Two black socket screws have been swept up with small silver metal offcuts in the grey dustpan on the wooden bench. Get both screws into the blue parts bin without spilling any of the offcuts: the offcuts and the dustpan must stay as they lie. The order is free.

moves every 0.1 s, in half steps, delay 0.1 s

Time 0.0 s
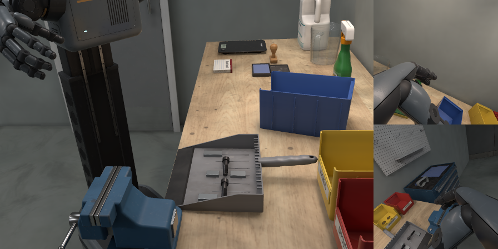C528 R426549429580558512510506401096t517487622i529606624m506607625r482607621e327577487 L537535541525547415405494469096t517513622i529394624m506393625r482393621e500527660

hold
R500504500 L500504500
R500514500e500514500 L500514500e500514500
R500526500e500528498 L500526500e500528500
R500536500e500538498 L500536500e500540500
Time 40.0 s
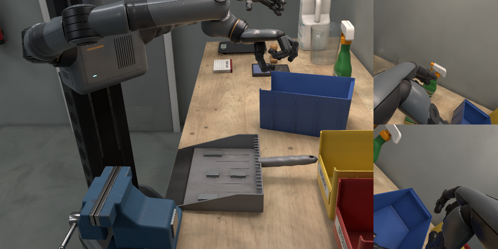C528 R553585485546584470585449487023t517519608i526574609m506544575r487540567e425549477 L557564556525547415405494469096t517513622i529394623m506393625r482393621e498585663

R427456514519490471500t500493502i501506502
R427460514518492475500t500490509i501509509
R442470511512494482500t500487514i501514515
R461480510509496490500t499483513i501517513
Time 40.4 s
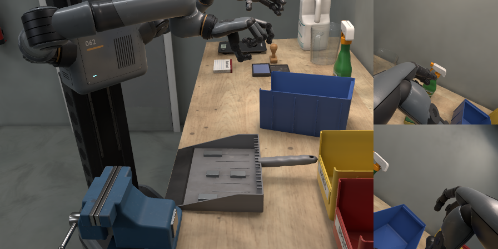C528 R538576488562576483575436485039t517509616i527585619m506544575r487540567e408548466 L557564556525547415405495469096t517513622i529394623m506393625r482393621e498585663

R482492506t500483507i502517506
R496500501t500484501i501513500
Ri501508498
Rt500494498
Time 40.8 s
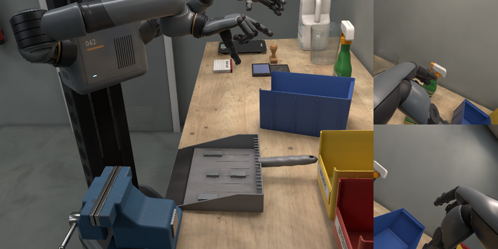C528 R536574489564576485574435484066t517491623i529603624m506544575r487540567e405548465 L557564556525547415405494469096t517513622i529394623m506393625r482393621e498585663

R500500500
Ri500501500
hold
hold
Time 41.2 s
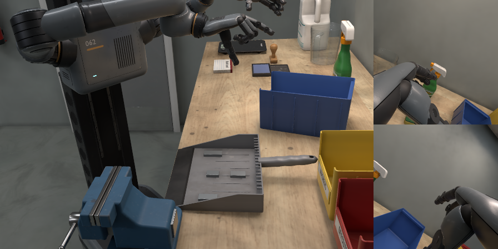C528 R536574489564576485574435484071t517487622i529606623m506544575r487540567e405548465 L557564556525547415405494469096t517513622i529394623m506393625r482393621e498585663

hold
hold
hold
hold
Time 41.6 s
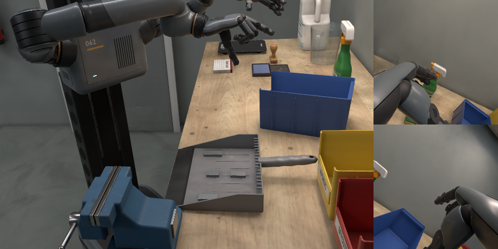C528 R536574489564576485574435484071t517487622i529606624m506544575r487540567e405548465 L557564556525547415405494469096t517513622i529394623m506393625r482393621e498585663

hold
hold
hold
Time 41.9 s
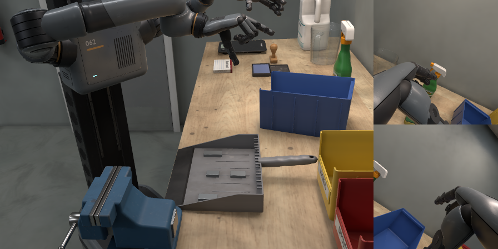C528 R536575489564576485574435484071t517487622i529606624m506544575r487540567e405548465 L557564556525547415405494469096t517513622i529394623m506393625r482393621e498585663

hold
hold
hold
hold
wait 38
done
